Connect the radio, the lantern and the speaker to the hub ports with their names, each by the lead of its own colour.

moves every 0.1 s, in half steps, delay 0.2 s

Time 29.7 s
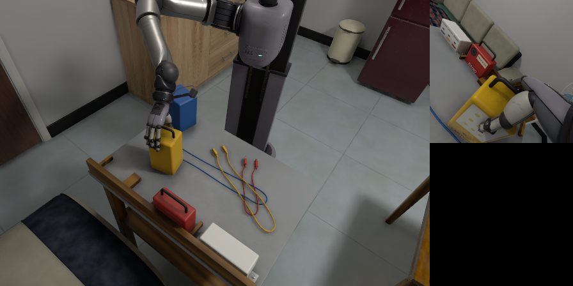C547 R472662404513598484461490408074t513495604i517585605m503577605r489577603e452597500

R504456501t498529500i500479503m501484498r501491500
R504460501
hold
hold
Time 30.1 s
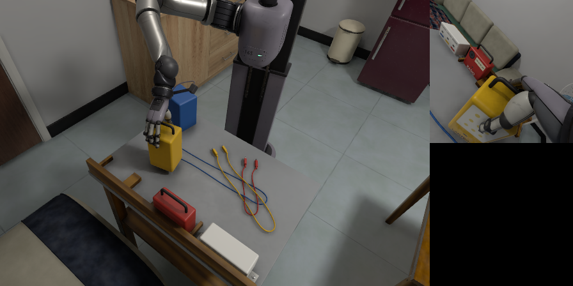C547 R472657404513598484461490408074t513495604i518585605m503577606r489577602e452595501

hold
hold
hold
hold
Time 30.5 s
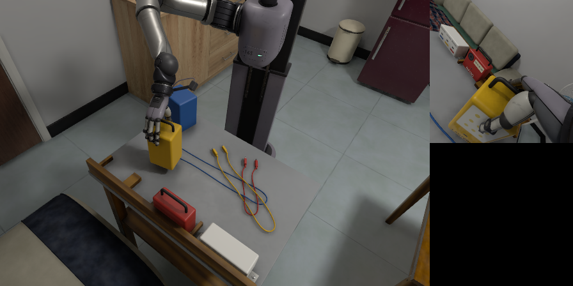C547 R472655403513598484461490408074t512495604i518585605m503577606r489577602e452594501

R503492504
hold
Rt499528500i499478503r500491500
hold
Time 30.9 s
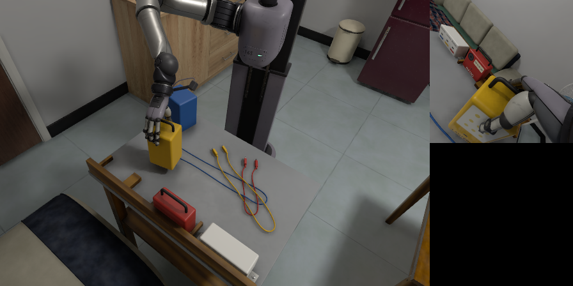C547 R472655404513598484461490408074t512495604i518585605m503577606r489577602e453594501

hold
R500488478500512500500
R496482452498524500500
R491478424496534499500
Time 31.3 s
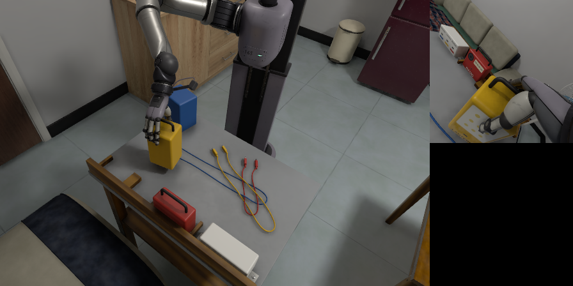C547 R472655404513598484461490408074t512494604i518585605m503577606r489577602e452594501

R485480413496536499500
R475488415498528498500
R468494422498520500500t499527500
R462502434
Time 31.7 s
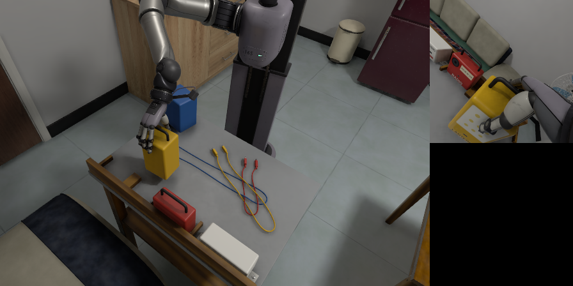C547 R470653391510598480445489417074t512494604i518585605m503577606r489577602e457592492

R461506440
R463506450
R470504458
R481500475
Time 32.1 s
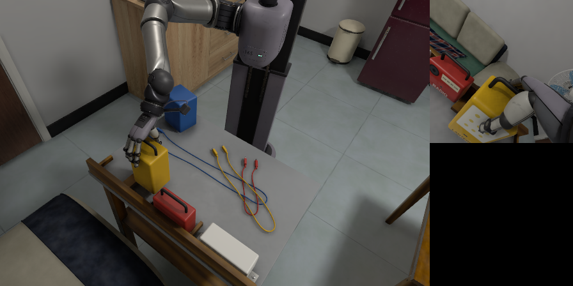C547 R463654379509598480440489421074t512494604i518585605m503577606r489577602e463595481

hold
hold
hold
hold
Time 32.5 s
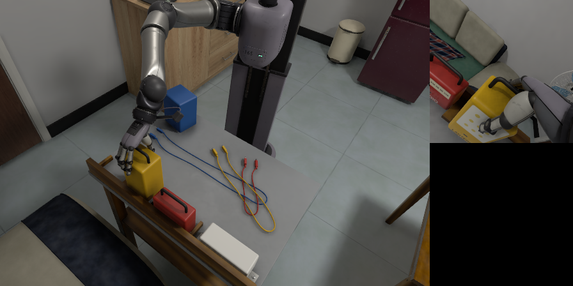C547 R460655375509597479440489421074t512494604i518585605m503577606r489577602e466599477

R498502502498500500500
R496510503
R496520503498500500500
R498524502
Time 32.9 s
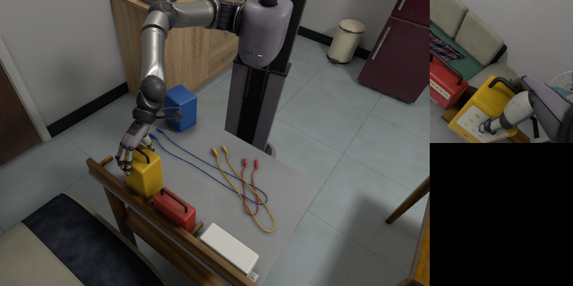C547 R460656375509597479440488421074t512494604i518585605m503577606r489577602e466599477

R502518502
R503508504
hold
hold
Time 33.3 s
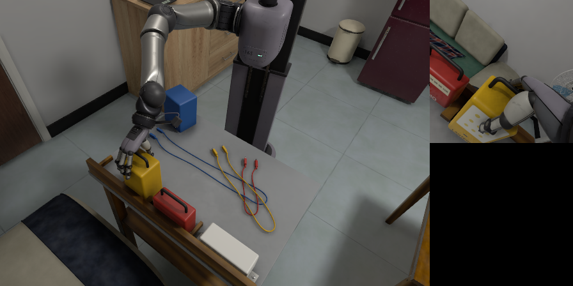C547 R459660375509597478440488421074t512494604i518585606m503577606r489577602e466601476

hold
hold
R502498502
R502502502
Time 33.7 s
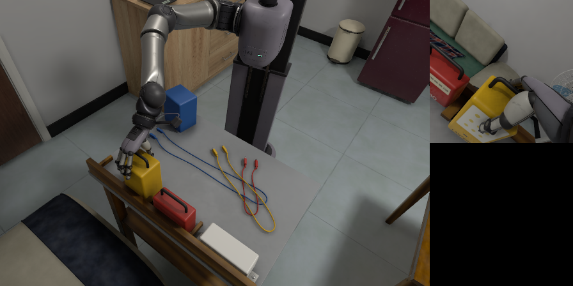C547 R459661375509597478440488421074t512494604i518585605m503577606r489577602e466601476

R502506500
R502504498
R499502496
R497498496
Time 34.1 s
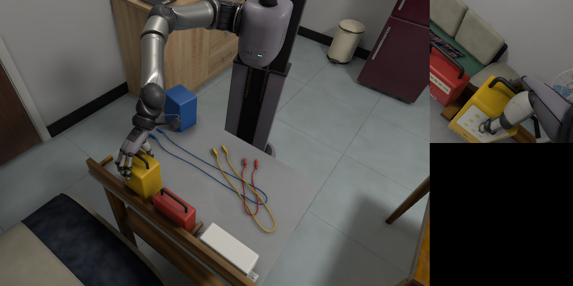C547 R459662375509597478440488421074t512494604i518585606m503577606r489577602e466602476

R497496496
hold
Rm501485499r500493501
hold
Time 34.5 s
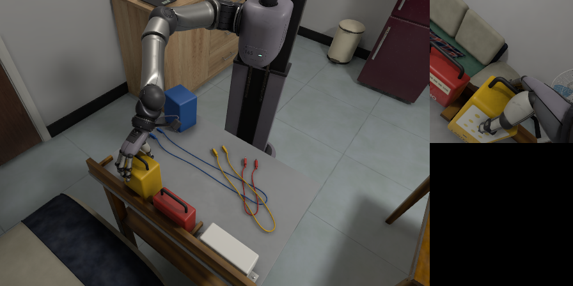C547 R459662374509597479440488421074t513494604i518585606m503576606r489577602e467603475

Rr501492500
hold
R500502498t499514501i500489502m500493499r500496500
Rt500501500i500500501m500500499r499500500
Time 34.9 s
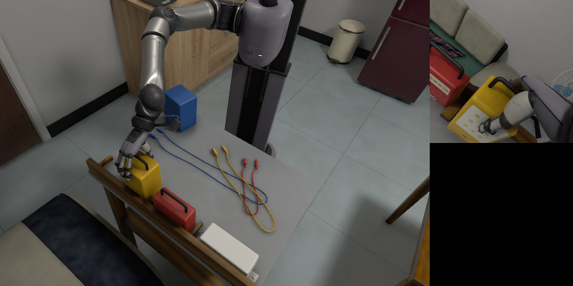C547 R458662374509597479440488421074t513494604i518584606m503576607r489577603e467603475

Rt500499500i500501500m500502500r500502500
Rt500497500i500502499m500502500r500503500
Rt500497500i500503499m500503500r500504500
Rt500496499i500508496m500512499r500510500
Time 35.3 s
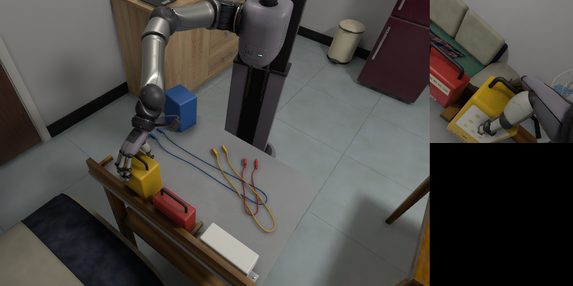C547 R458662374509597478440488421079t513491603i518588605m503578606r488579603e467603475

Rt500495497i500513492m500516496r501514497
Ri500514491r501512496
Ri500504496
Rt500502500i500497502
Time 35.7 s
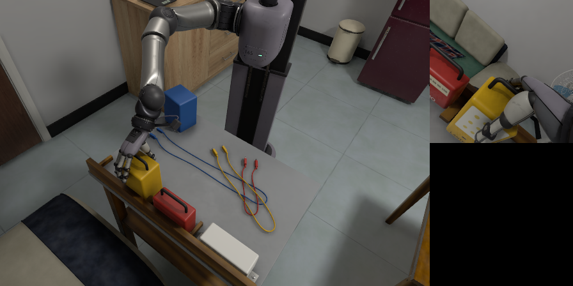C547 R458662374509597478440487421080t513482600i518597600m503592604r489591601e467603475

Rt499503500i500494504
Rt499503500
Rt501502500
hold
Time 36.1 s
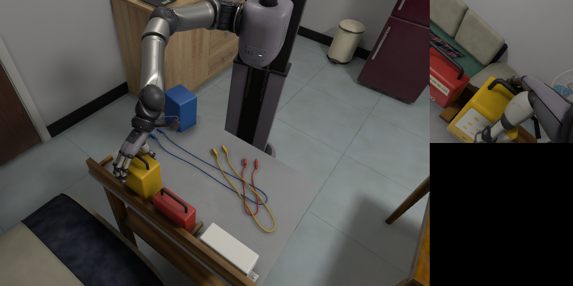C547 R458662374509597478440488421080t513482599i518596600m503595602r489596599e467603475

Rt501501501
Rt500501501
hold
hold
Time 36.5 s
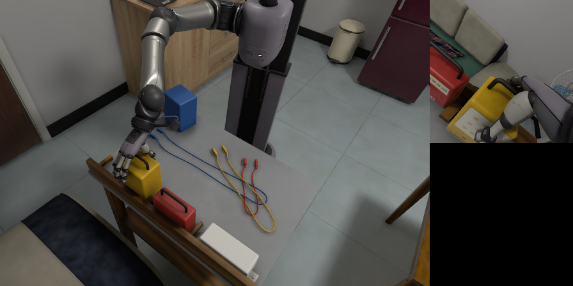C547 R458662374509597478440488421080t514484599i518595601m503595602r489596599e467603475

hold
Rt499501501
R500492502
R499478504
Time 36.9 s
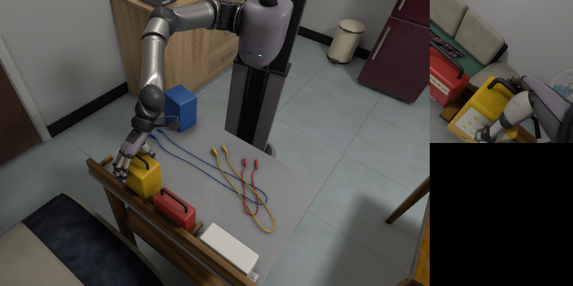C547 R458662374509597478440488421080t514484600i518595601m503595602r489596599e467603475

R497458509
R498440513
R498424514t500499500e488472522
R498412514
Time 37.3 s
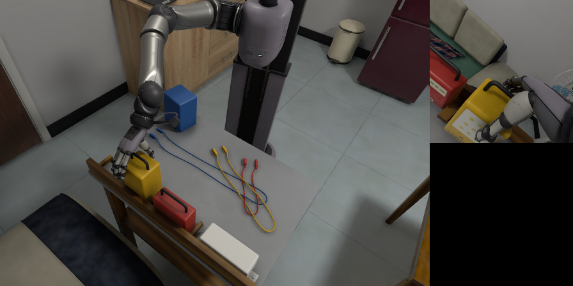C547 R457659375509597478440488421080t513485600i518595601m503595602r489596599e466601476

R498408513
R500412512
R500432510
R501460506
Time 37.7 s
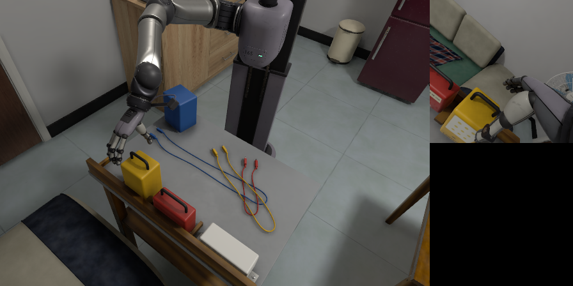C547 R457645377509597478440487421080t513484600i518595601m503595602r489596599e464596480

hold
hold
hold
hold
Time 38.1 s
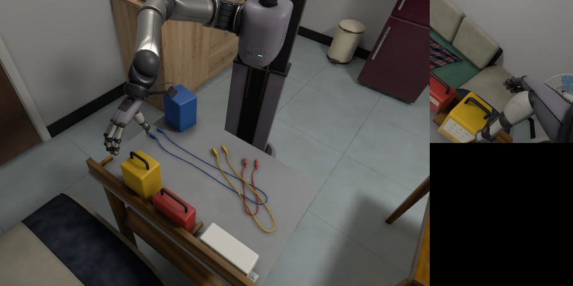C547 R456638378509597478440488421080t513484600i518595601m503595602r489596599e464593481

hold
Rt500501500i500499501m501500500r500499500
Rt500502501i501497502m501498501r500481503
Rt500504502i502496503m502496502r501453493
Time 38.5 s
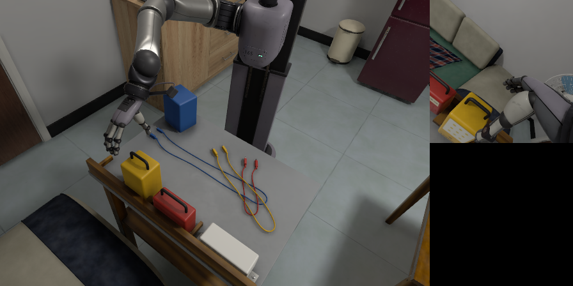C547 R456638378509597478440488421080t513484600i518595601m503595602r489596599e464593481

Rt500505503i502495503m502495503r502443467
Rm501496502r502463458
Rr502486469
Rr501498488
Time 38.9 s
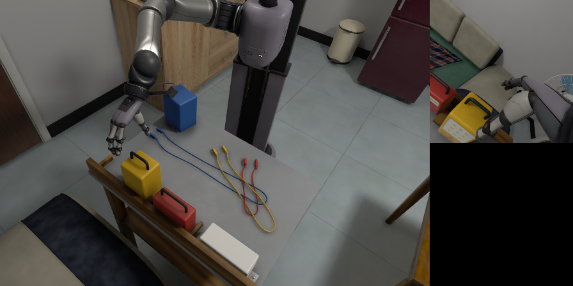C547 R456638378509597478440488421080t513488603i520591604m505591605r491539579e464593481

Rr500499495
Rr500500496 B501500500
B508499501
B517497501
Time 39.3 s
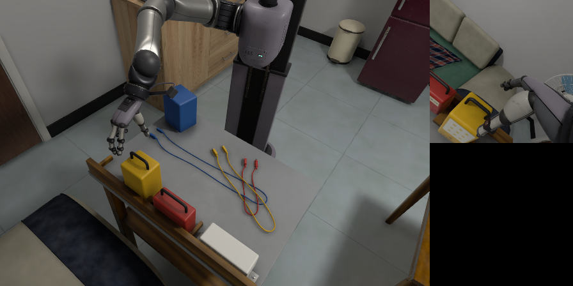C547 R456638378509597478440488421080t513489603i520587605m505590605r492533558e464593481

B522496501
B516497501
hold
hold
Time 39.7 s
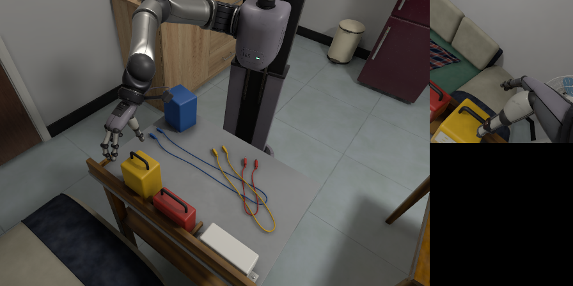C547 R453638371509597478440488421080t513489603i520587605m505590605r492534556e461593476

hold
R502498502
hold
hold
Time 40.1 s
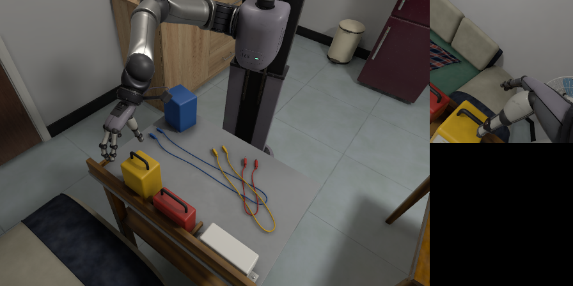C547 R454637372509597478440487421080t513489603i520587605m505590605r492533556e460593475

hold
R520496501500510486500t500502501i500498501m500498500
R538496499499520470500t500510501i500490500m500490500
R560496496500532451500t500512501i500489500m500488500
